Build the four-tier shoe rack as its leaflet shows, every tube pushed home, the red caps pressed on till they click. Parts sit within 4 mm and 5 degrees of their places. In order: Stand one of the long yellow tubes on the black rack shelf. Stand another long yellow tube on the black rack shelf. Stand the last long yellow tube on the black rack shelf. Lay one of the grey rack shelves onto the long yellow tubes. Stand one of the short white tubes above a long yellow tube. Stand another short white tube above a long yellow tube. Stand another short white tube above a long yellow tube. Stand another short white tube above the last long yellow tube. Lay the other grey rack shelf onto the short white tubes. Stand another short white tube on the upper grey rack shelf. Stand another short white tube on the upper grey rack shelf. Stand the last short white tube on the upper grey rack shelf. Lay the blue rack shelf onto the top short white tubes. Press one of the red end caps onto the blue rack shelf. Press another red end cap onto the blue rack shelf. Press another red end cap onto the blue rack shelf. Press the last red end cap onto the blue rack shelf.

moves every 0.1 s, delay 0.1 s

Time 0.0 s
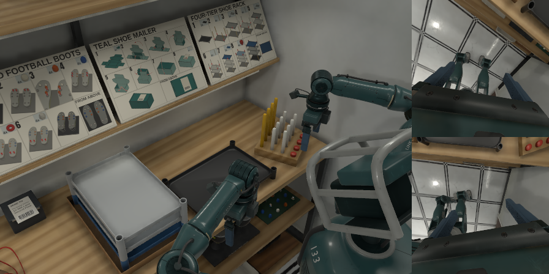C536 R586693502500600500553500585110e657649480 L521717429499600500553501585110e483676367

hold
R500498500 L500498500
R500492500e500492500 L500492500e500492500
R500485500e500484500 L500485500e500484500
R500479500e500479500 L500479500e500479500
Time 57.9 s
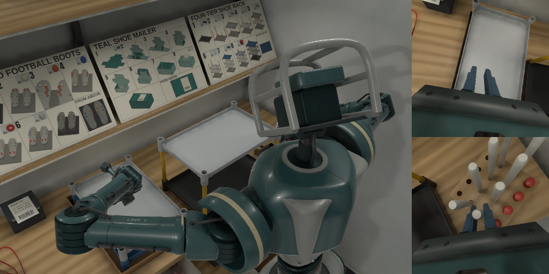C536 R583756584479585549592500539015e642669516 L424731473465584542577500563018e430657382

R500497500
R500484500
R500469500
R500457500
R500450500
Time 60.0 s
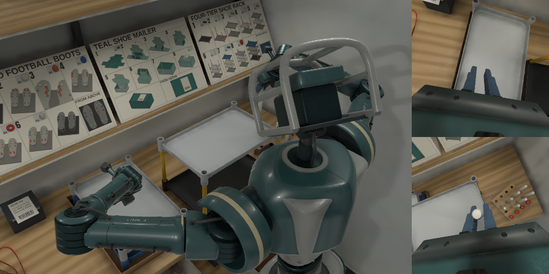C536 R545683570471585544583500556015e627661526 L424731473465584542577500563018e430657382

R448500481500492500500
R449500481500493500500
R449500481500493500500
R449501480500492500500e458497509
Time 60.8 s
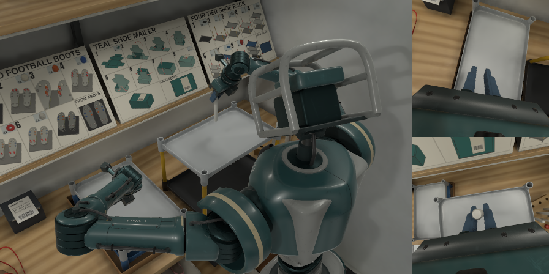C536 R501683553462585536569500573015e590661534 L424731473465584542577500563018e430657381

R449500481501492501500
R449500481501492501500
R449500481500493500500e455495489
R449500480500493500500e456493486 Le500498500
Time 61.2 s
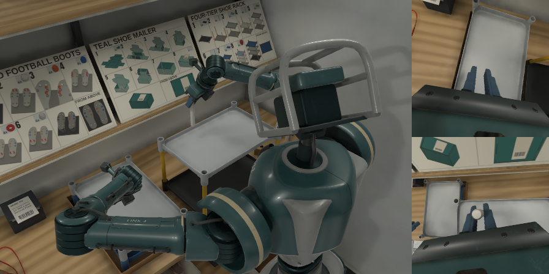C536 R479683545458585532560500580015e570660530 L424731473465584542577500563018e430657382

R450500480500493501500e456495483
R454502482500493501500e462497482
R464507486500494501500
R476513491500496501500
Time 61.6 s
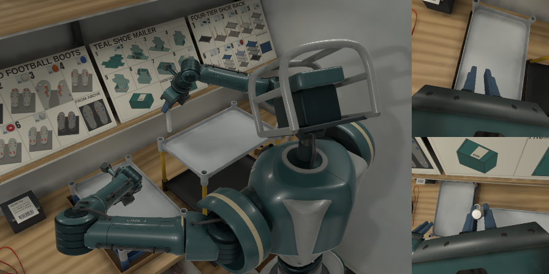C536 R458684536455585527551500586015e554659523 L424731473465584542577500563018e430657382

R489512497
hold
hold
hold
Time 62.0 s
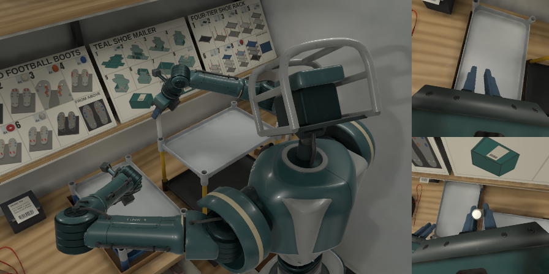C536 R453688535453585526549500587015e552660522 L424731473465584542577500563018e430657382

R501507501
R501514503
R501517503
R500516501
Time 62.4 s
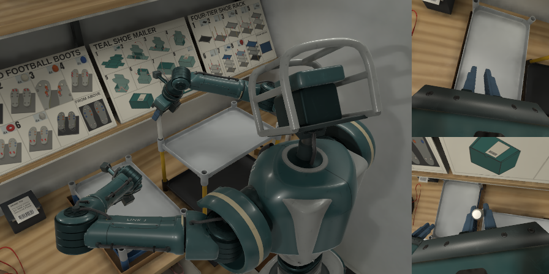C536 R453691536453585526549501587015e553663522 L424731473465584542577500563018e430657382

R500510500
hold
hold
R500503500500500499500
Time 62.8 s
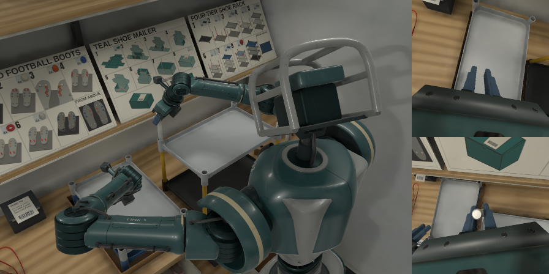C536 R453695536453585526549500587015e553664522 L424731473465584542577500563018e430657382

R500506500
R500508500
R500507500
R501503500
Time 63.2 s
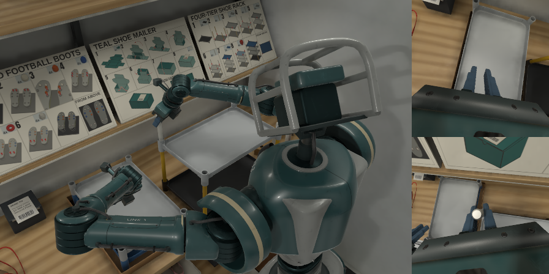C536 R453697536454585526549500587015e553665522 L424731473465584542577500563018e430657382

R501501500500500500519
hold
hold
R500499500
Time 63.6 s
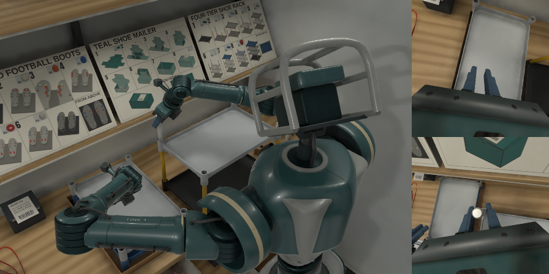C536 R454697536454585526549500587034e553665522 L424731473465584542577500563018e430657382

R501497499
R507485496
R513472493
R520460491e513480508 Le500499500
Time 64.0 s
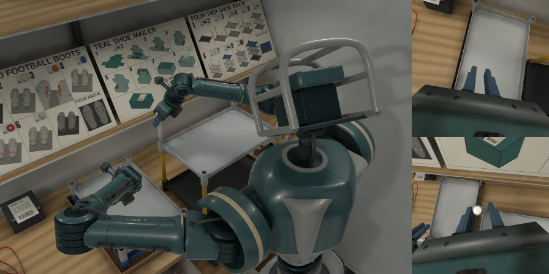C536 R456691534454585526549500587034e555663523 L424731473465584542577500563018e430657382

R526458492e519478510
R535469503500503500500
R544484515500506500500
R549495524500507499500
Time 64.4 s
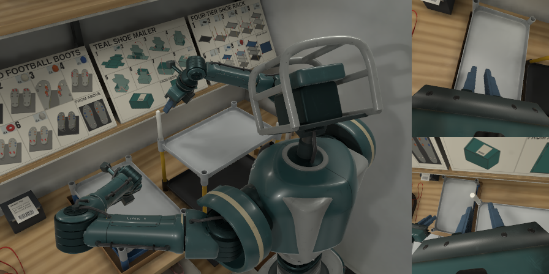C536 R471678535454584528553500585034e566657529 L424731473465584542577500563018e430656382

R550499527499507499500
R550500527499507500500
R550501527500507500500
R550501527500507499500e546500504
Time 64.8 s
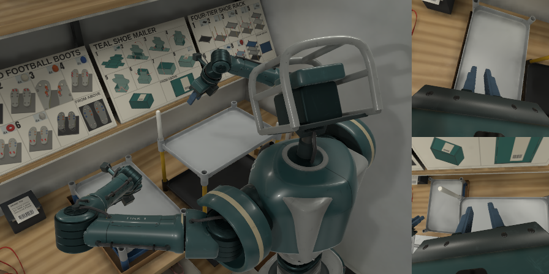C536 R493678547457584533561500579034e586660533 L424731473465584542577500563018e430656382

R549500527500507499500
R549499527500507500500
R549501526500506500500
R549500526500506499500
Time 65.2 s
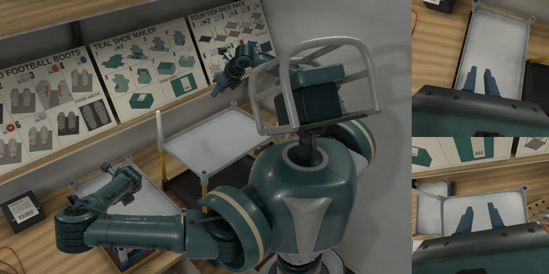C536 R514678558461584537569500573034e605660533 L424731473465584542577500563018e430656382

R549500527500507499500
R550500527500507500500
R550500526500507500500
R549500526500507500500
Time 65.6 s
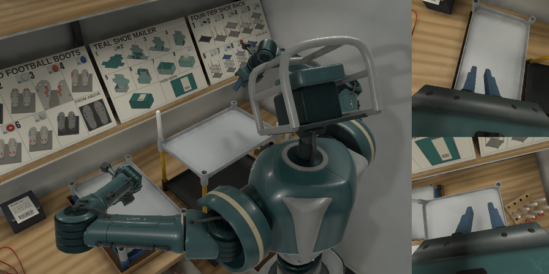C536 R535678570465584541576500565034e621661529 L424731473465584542577500563018e430656382

R549500527500507500500
R550500527500507499500
R550501526500507499500
R549506524500508500500
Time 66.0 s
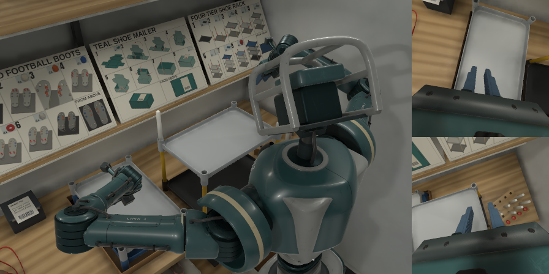C536 R557678581470585544582500557034e633660523 L424731473465584542577500563018e430656382

R549512521500508500500
R547521516500508500500
R544529510500508500500
R537538504500506499500
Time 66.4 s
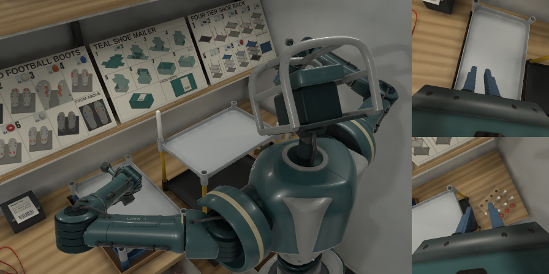C536 R577686589475585547588500547034e645659514 L424731473465584542577500563018e430656382

R530545498500505499500e521498479
R523549493500505500500e518498482
R519550489501505500500e515497484 L500500500
R516550487501504500500e512497487
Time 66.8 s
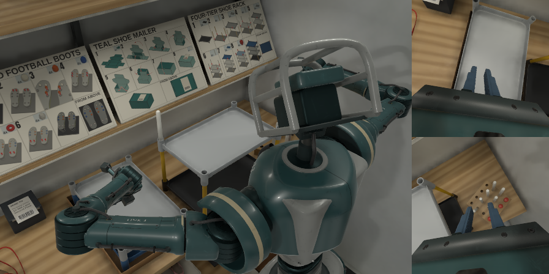C536 R588707586479585549592500540034e653658506 L424731473465584542577500563018e430657382

R515551487500503500500
R512551492500503500500
R509551497500503500500
R503543505500502500500
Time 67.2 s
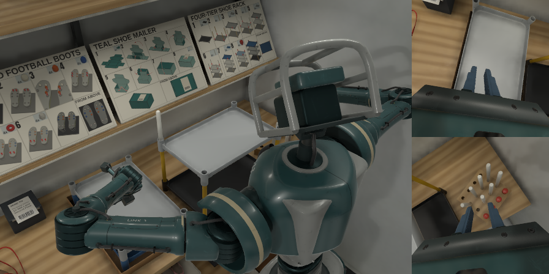C536 R593729583481585550593500536034e654658505 L424731473465584542577500563018e430657382

R499533510
R498518507
hold
hold
